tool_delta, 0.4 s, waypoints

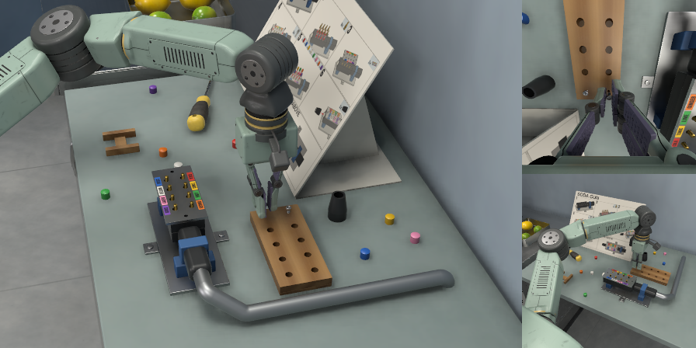R 10 849 1073, 0 100 0, -97 0 -26, 8. Camera 905, 0 60 80, 100 0 0

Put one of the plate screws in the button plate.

R511550455500500496497
